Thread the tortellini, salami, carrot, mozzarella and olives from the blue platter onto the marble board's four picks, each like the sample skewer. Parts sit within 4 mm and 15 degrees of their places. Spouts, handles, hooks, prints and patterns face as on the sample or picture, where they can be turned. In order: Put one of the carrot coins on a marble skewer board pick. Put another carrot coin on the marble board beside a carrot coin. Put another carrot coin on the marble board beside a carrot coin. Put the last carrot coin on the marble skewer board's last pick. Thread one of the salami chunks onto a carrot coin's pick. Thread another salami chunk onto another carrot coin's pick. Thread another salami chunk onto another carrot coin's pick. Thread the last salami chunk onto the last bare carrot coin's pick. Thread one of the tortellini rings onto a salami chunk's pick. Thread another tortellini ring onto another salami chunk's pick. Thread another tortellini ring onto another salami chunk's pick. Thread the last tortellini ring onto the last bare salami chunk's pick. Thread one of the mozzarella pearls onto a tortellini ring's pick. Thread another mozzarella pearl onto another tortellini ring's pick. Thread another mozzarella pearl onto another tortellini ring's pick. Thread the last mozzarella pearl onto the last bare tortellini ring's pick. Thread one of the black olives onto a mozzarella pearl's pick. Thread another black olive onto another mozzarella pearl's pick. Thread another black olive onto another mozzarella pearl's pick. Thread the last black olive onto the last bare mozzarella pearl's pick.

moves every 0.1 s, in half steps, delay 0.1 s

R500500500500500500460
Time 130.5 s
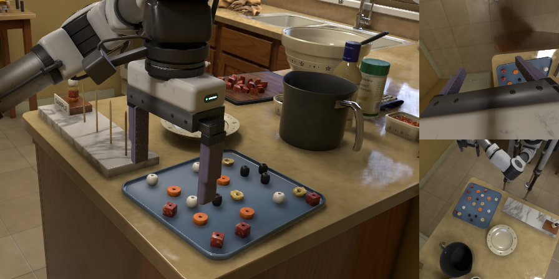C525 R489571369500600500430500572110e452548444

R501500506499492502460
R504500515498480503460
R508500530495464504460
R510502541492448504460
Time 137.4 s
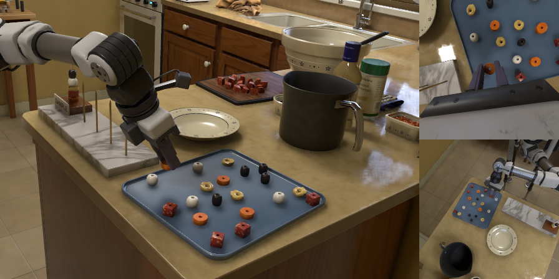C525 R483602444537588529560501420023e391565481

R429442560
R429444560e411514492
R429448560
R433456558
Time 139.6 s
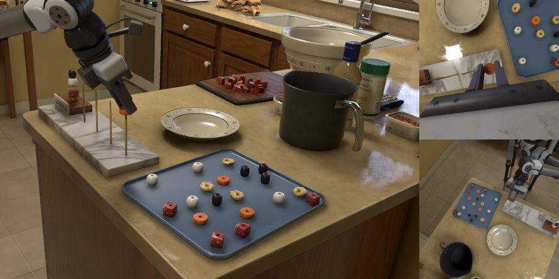C525 R461590469538588529560501420023e359572478

R501572498
R501570498e496544502
R501570498
R501572498
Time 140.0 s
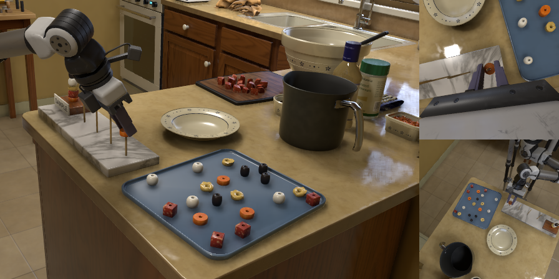C525 R461601469538588529561500420023e357579478

R501568498
R501552498
R501532498499500502513
R499512497
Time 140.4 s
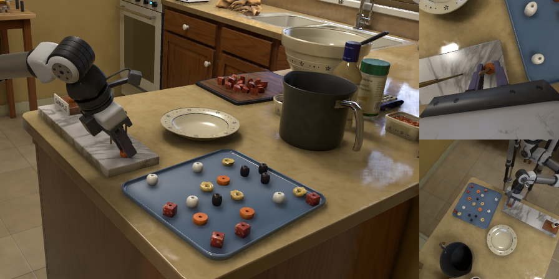C525 R461613469538588529560500420023e355586477

R499502497
R499500497
hold
hold
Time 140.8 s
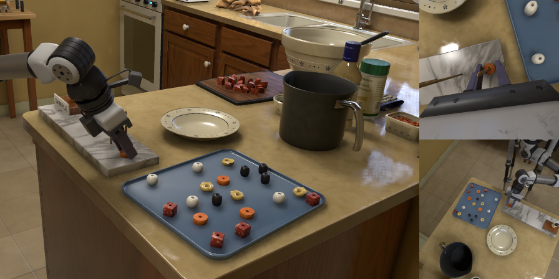C525 R461613469538588529560500420035e356585478

hold
hold
hold
R493488495
R487474486
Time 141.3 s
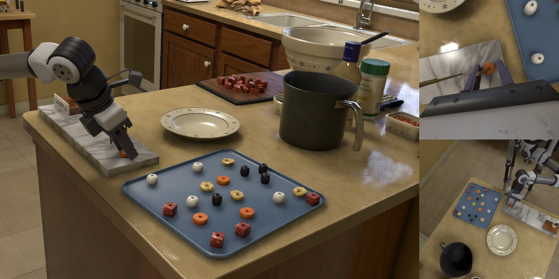C525 R461613469538588529561500420036e356585478

R480462469
R481460453
R508472442499500502500
R543492442
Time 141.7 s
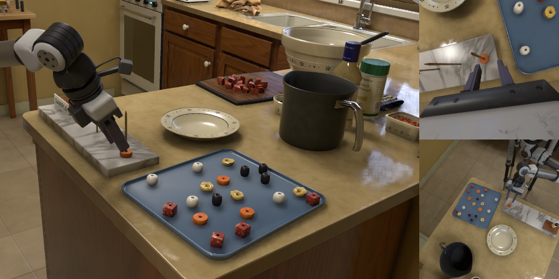C525 R458605461538588529561500421036e355581477

R576506453
R593512467
R603512481
R605512492
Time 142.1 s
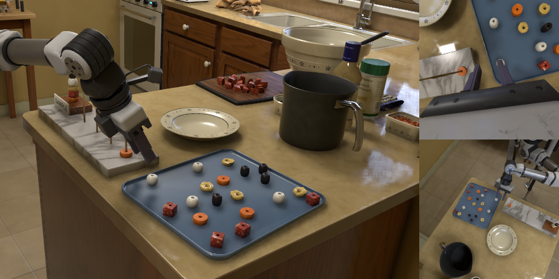C525 R475606452537589529561500420036e374573481

R607510501
R606506505
R604504508
R597506511
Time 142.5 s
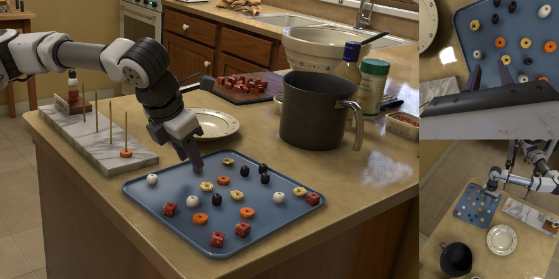C525 R497608452537589528561500421036e397570481

R575504511
R548502509
R523500506
R508500503
